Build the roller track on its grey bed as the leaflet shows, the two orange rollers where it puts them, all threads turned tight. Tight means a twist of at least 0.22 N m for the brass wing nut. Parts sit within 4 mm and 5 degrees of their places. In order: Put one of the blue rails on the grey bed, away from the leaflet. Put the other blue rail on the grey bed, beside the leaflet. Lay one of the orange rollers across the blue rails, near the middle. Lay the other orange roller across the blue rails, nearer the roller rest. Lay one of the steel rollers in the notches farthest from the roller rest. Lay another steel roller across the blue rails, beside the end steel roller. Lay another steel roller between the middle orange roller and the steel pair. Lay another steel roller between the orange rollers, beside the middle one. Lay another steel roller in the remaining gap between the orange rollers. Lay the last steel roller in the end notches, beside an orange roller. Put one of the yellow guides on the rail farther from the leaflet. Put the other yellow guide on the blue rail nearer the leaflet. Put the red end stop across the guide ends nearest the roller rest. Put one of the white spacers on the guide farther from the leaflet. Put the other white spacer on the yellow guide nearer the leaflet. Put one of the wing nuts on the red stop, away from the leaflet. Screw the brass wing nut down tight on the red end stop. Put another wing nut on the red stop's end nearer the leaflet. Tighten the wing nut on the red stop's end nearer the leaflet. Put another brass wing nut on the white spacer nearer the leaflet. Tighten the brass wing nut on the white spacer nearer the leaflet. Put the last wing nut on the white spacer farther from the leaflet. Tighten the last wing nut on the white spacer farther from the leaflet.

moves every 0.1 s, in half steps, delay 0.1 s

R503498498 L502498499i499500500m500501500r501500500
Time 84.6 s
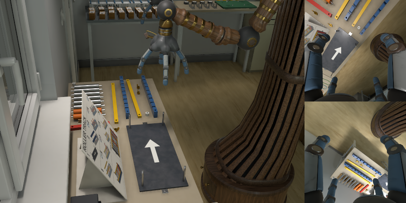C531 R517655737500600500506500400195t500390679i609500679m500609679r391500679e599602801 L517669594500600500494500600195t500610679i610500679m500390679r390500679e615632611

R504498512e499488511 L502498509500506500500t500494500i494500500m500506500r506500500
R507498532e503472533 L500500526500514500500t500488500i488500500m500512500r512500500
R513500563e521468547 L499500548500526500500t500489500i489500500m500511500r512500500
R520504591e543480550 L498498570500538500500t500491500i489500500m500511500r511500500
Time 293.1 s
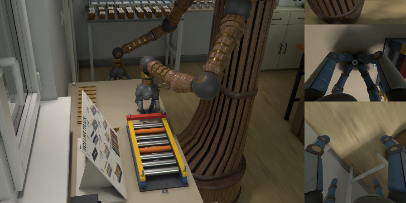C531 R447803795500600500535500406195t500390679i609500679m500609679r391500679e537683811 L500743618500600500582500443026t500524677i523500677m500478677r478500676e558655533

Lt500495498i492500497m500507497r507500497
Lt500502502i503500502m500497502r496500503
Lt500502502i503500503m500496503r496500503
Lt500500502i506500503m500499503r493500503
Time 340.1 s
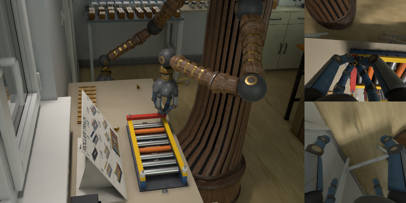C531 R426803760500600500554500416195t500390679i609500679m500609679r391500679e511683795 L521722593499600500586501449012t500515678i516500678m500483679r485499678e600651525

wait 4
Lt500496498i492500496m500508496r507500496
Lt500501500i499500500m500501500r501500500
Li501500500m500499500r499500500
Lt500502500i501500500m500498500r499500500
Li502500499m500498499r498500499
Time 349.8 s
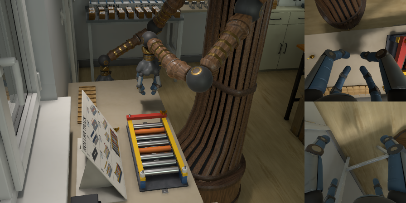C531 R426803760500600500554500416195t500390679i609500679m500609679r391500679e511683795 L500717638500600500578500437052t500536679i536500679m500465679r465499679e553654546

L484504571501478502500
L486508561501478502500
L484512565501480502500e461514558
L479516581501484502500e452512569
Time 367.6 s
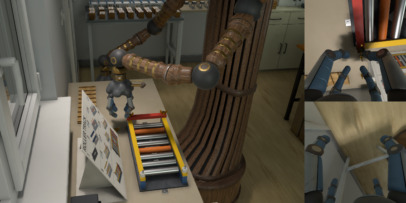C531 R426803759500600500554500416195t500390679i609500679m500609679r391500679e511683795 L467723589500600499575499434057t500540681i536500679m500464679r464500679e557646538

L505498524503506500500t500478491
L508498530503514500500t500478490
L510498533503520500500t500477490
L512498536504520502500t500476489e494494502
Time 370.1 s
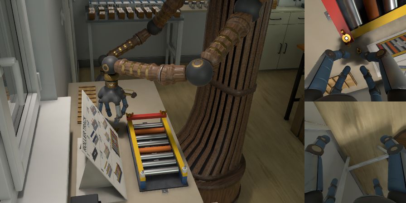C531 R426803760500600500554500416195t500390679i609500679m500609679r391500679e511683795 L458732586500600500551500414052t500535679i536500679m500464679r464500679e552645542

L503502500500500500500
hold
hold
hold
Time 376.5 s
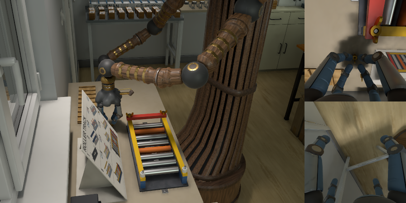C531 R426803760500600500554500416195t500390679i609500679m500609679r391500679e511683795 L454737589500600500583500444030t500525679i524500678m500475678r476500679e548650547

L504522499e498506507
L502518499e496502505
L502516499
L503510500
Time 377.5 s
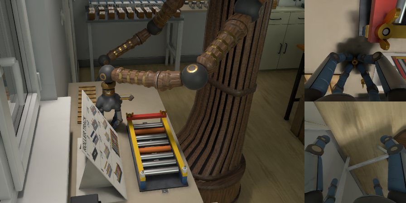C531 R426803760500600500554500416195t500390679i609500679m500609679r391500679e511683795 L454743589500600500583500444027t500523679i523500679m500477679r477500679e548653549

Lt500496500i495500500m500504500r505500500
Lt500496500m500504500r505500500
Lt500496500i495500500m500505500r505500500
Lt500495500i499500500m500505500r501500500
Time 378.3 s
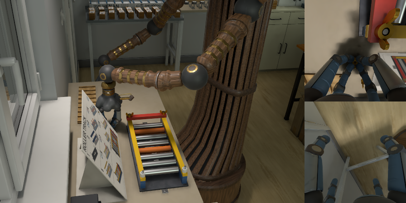C531 R426803760500600500554500416195t500390679i609500679m500609679r391500679e511683795 L454743589500600500583500444014t500516678i517500679m500483678r484500679e548653549

hold
Lt500492496
hold
hold
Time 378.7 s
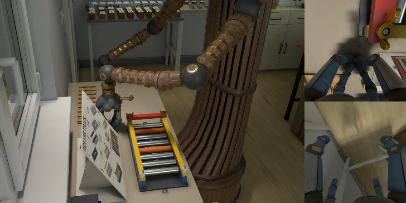C531 R426803760500600500554500416195t500390679i609500679m500609679r391500679e511683795 L454743589500600500583500444013t500516678i516500678m500483678r484500678e548653549

L503492500
L506474501
L508450501
L514424505e503470480
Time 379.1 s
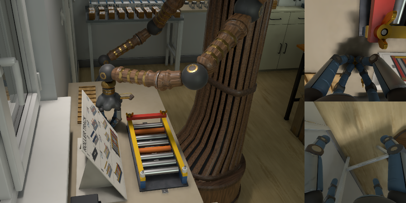C531 R426803760500600500554500416195t500390679i609500679m500609679r391500679e511683795 L454739589500600500583500444013t500516678i516500678m500484678r484500678e549651547

L522406503500498500500e505460474
L532406486502494499500e517462467
L538418461502492499500e531470461
L544438433502488499500e547478456
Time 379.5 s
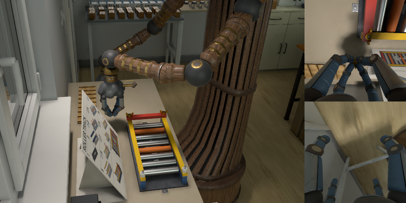C531 R426803760500600500554500416195t500390679i609500679m500609679r391500679e511683795 L458723589499600499584500446013t500516678i516500678m500484678r484500678e552645542

L549458412502484499500e559484455
L550474401502482499500e564490458
L548484398500482497500e563494464
L546490399499482498500e560496469
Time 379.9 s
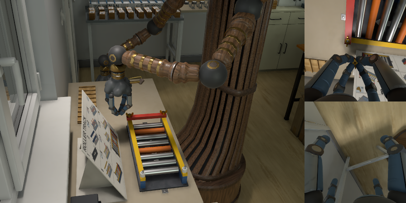C531 R426803760500600500554500416195t500390679i609500679m500609679r391500679e511683795 L468713571499600500590501456013t500516678i516500678m500484678r484500678e565641532

L545494397500482500500e559496472
L545496397500482500500e559494475
L546496396499482498500e554492479
L544498396499482498500i486501492m501513493r514498492e549494482
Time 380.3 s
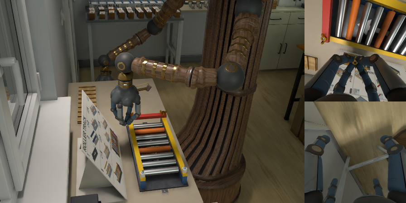C531 R426803760500600500554500416195t500390679i609500679m500609679r391500679e511683795 L477711549500600500595501468013t500516678i516500678m500484678r484500678e579640525

L541498395500480500500e546494485
L539500397500480500500e540494487
L538502395499480498500e533494490
L535506395497480500500e525496493
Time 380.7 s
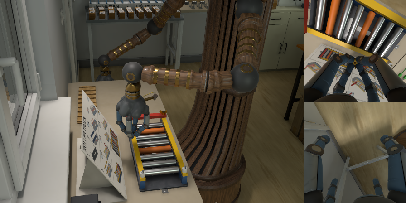C531 R426803760500600500554500416195t500390679i609500679m500609679r391500679e511683795 L486711526500600501598500482013t500516678i516501678m501483678r484500678e590639521

L531508393498480501500e519496495
L529512394500480500500e510496497
L527514401497480500500e503496498
L522512420497482500500e499496498
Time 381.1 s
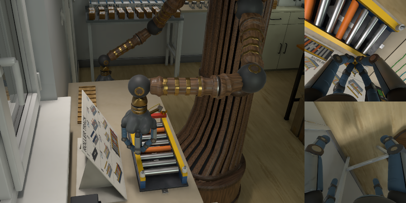C531 R426803760500600500554500416195t500390679i609500679m500609679r391500679e511683795 L493713503500600501600500498013t500516678i516501678m501483678r484499678e596638520

L516510439498486501500e494498499
L511510456498492501500
L508512471497494500500
L505510486i486499492m500513493r514500492
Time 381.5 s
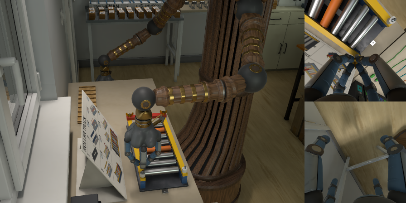C531 R426803760500600500554500416195t500390679i609500679m500609679r391500679e511683795 L497717488500600501600500508013t500516678i516501678m501483678r484499678e595638520

L502506496
L503504500
hold
hold
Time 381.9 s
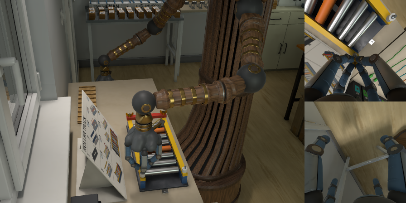C531 R426803760500600500554500416195t500390679i609500679m500609679r391500679e511683795 L497718486501600500600499510013t500516678i516500678m500483678r484500678e595638520

L501498502
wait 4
L501498502
hold
hold
hold
L502500503
L502502503
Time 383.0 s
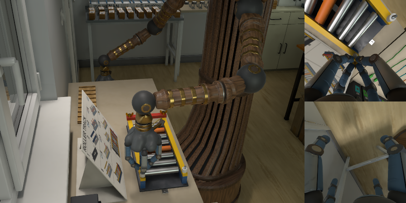C531 R426803760500600500554500416195t500390679i609500679m500609679r391500679e511683795 L497719487501600500600499510013t500516678i516500678m500483678r484500678e595639520

L502506503
L501506502
L501506502
L503506500
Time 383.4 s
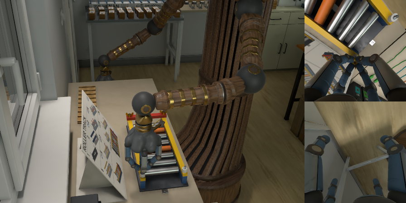C531 R426803760500600500554500416195t500390679i609500679m500609679r391500679e511683795 L497720487501600500600499510013t500516678i516500678m500483678r484500678e595639520

L503508500
L503508500
L503508500
L503508500t500491495i486501492m501512493r514498492
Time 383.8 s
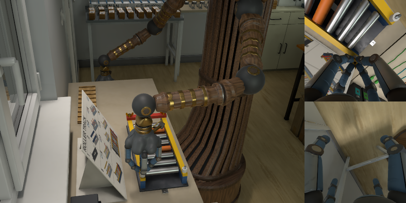C531 R426803760500600500554500416195t500390679i609500679m500609679r391500679e511683795 L497722487501600500600499510013t500516678i516500678m500484678r484500678e595641521

L501506502
hold
L503498500
L501498502
L501500502
hold
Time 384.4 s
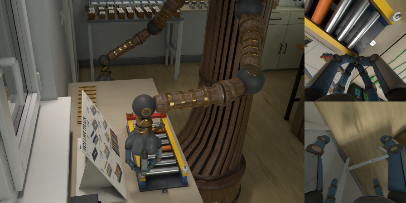C531 R426803760500600500554500416195t500390679i609500679m500609679r391500679e511683795 L497722487501600500600499510013t500516678i516500678m500483678r484500678e595641521

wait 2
Li487501493m501512494r513499493
Lt500496498i494500497m501506497r507499497
Lt500501500i501500500m500499500r500499500
Lr499500500
Lt500502500i501500500m500499500r499500500
Lt500502500i502500500m500498500r498500500
Lt500503500i504500500m500497500r497500500
Lt500509500i509500500m500490500r489500499
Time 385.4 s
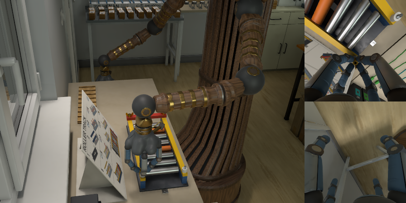C531 R426803760500600500554500416195t500390679i609500679m500609679r391500679e511683795 L497723487501600500600499510019t500519678i519500678m500481678r481500679e595641521

Lt500514500i514500500m500485500r484500499
Lt500514501i514500501m500486501r485500500
Lr491500501
hold
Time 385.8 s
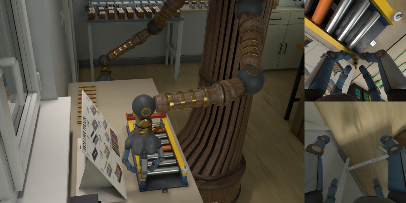C531 R426803760500600500554500416195t500390679i609500679m500609679r391500679e511683795 L497723487501600500600499510049t500535679i534500679m500466679r465500679e595641521

Lt500501500i502500500
L491496489
L475494474501500502500
L460494470501504502500
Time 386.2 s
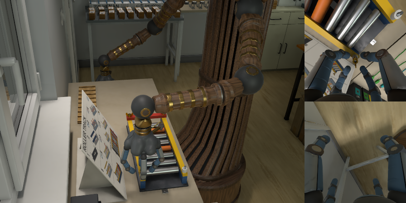C531 R426803760500600500554500416195t500390679i609500679m500609679r391500679e511683795 L495722485500600500600500510051t500536679i535500679m500465679r464500679e594641521

L449498479498510501500
L448498505498512501500
L457498536498512501500
L481498555498512501500e497502502
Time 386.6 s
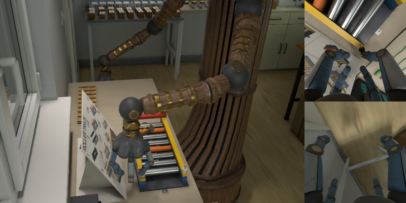C531 R426803760500600500554500416195t500390679i609500679m500609679r391500679e511683795 L485722483500600500600500503053t500538680i535500679m500465679r464500679e581638523

L516500563500512500500t500498499e535506493
L546500540500512500500
L563502507501512502500
L549502472503512500500t500503501
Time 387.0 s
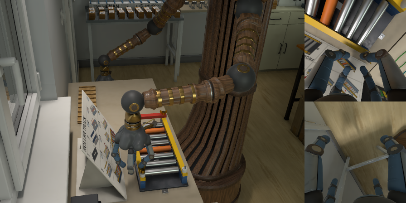C531 R426803760500600500554500416195t500390679i609500679m500609679r391500679e511683795 L488722492500600499600500493048t500533678i535500679m500465679r464500679e587639522

L521502449502510499500t500504501
L483500452500512500500t500504501
L454500473500512500500t500502501
L447500510500512500500
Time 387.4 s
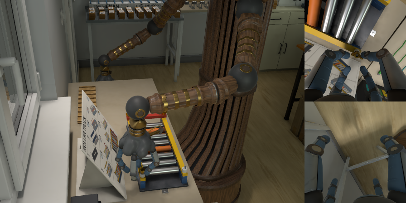C531 R426803760500600500554500416195t500390679i609500679m500609679r391500679e511683795 L490722484500600501599500484054t500538679i535500679m500465679r464500679e588639522

L461498545498512501500t500497500e468496507
L495496559498512501500t500496499
L531498560498512501500t500496499
L554500531500512500500
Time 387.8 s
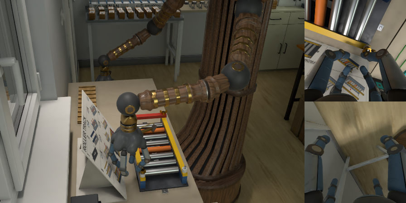C531 R426803759500600500554500416195t500390679i609500679m500609679r391500679e511683795 L484722492500600500597500475051t500536679i536500679m500465679r464500679e582638523

L562502495501512502500
L543502464503512500500
L513502447502510499500t500504501
L476502455500512500500t500504501e449482506
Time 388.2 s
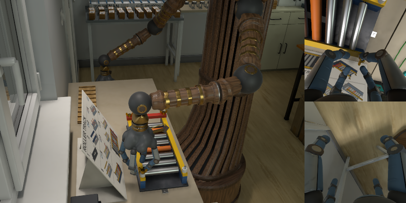C531 R426802760500600500554500416195t500390679i609500679m500609679r391500679e511683795 L493722490500600500594500466050t500534679i536500679m500465679r464500679e593640521

L450502481500512500500e431482512
L452498519498512501500e447492510
L470496553498512501500t500498499
L506496561498514501500t500497499
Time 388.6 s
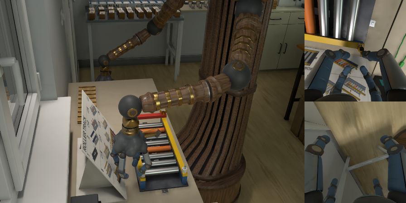C531 R426803759500600500554500416195t500390679i609500679m500609679r391500679e511683795 L484723488500600500591500458055t500540680i536500679m500465679r464500679e582637523

L542500551500512500500t500496499
L559500520500510500500t500497499
L561502484500510500500
L537502456502512499500e514492495
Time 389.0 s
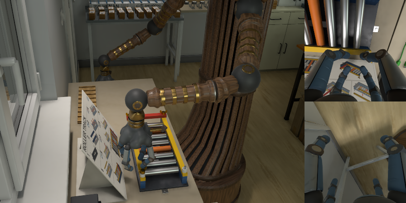C531 R426803760500600500554500416195t500390679i609500679m500609679r391500679e511683795 L492722495500600499586500448047t500532677i536500679m500465679r464500679e593640521

L503502445503512500500t500504501e472484499
L468500459500512500500t500504502
L448500492500512500500t500502501
L456500529500512500500
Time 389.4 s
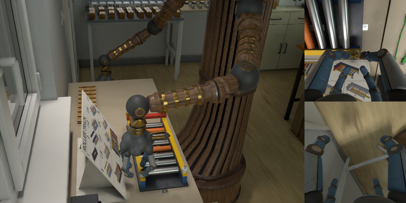C531 R426803759500600500554500416195t500390679i609500679m500609679r391500679e511683795 L488723488500600501580500441054t500538680i536500679m500465679r464500679e585637522

L480498556498512501500
L517498558498512501500t500497499
L551498544500512500500t500496499e554508489
L563500510500512500500t500497499e556500487
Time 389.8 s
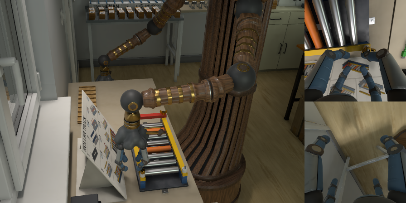C531 R426803760500600500554500416195t500390679i609500679m500609679r391500679e511683795 L487723497500600499575500434052t500536679i536500679m500465679r464500679e587638522

L556502472501510502500
L527502449503510500500
L493502445502512499500t500504501
L463500468500512500500t500504502
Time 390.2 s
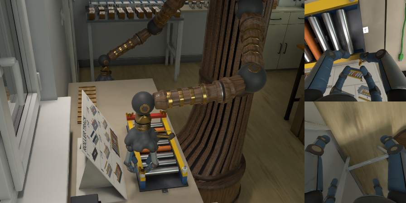C531 R426802760500600500554500416195t500390679i609500679m500609679r391500679e511683795 L494723490500600500568500427050t500534678i536500679m500465679r464500679e593637520

L450500503500512500500t500503501
L464498525498518501500
L489496529498528501500t500498499
L507496525498532501500e505494496
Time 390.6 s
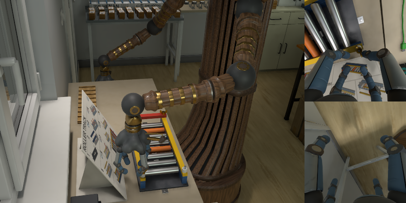C531 R426803759500600500554500416195t500390679i609500679m500609679r391500679e511683795 L487723492500600500560500420057t500542681i536500679m500465679r464500679e586637521

L510498523500534500500t500493498e505494496
L511498521500534500500t500491497e508496497
L514498525500534500500t500489497
L517498525502534499500t500488496
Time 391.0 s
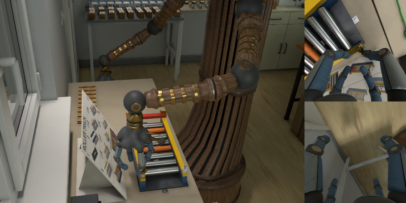C531 R426803759500600500554500416195t500390679i609500679m500609679r391500679e511683795 L488723495500600499537499407059t500543681i536500679m500465679r464500679e589636520

L521498524503534500500t500486496
L523498523503532500500t500484495
L525500523502532499500t500482494
L529500521502532499500t500480493
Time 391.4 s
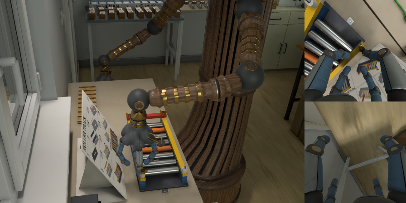C531 R426803760500600500554500416195t500390679i609500679m500609679r391500679e511683795 L491723498499600499511499401060t500545682i536500679m500465679r464500679e593636519

L533500520503532498500t500478492e516494495
L529500518503522498500t500477491
L522500516t500475490
Lt500473489
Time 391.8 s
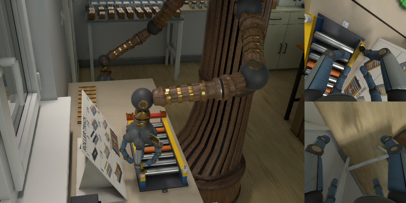C531 R426803760500600500554500416195t500390679i609500679m500609679r391500679e512683795 L494723499498600499489499401061t500545682i536500679m500465679r464500679e597634518

Lt500471488
L518500514502494496500t500470487
L511500511t500469486
L503500508t500467485
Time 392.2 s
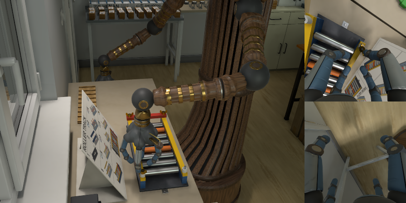C531 R426803760500600500554500416195t500390679i609500679m500609679r391500679e512683795 L494723499498600499488499401060t500544681i536500679m500465679r464500679e598634518

L496496501t500467485
L490492497t500469485
L489484496502496499500t500472485
L490472497t500477487
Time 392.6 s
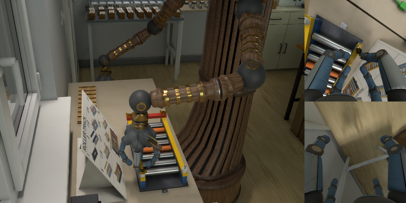C531 R426802759500600500555500416195t500390679i609500679m500609679r391500679e512683795 L492723496499600500490500401045t500530677i536500679m500465679r464500679e594634519

L493464508499494498500t500490494
L491462517497492500500t500517510
L485462542497488500500t500523512e486482498
L474460568497482500500t500519509e480482500
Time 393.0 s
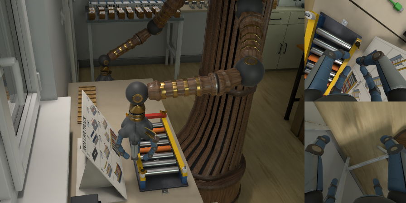C531 R426803760500600500554500416195t500390679i609500679m500609679r391500679e511683795 L489714501500600499496499400042t500526675i536500679m500465679r464500679e591630518

L468464590496476501500t500510504e472490504
L466468597493472500500e465494507
L466476600493468500500e456498511
L465484602493466500500e447502516
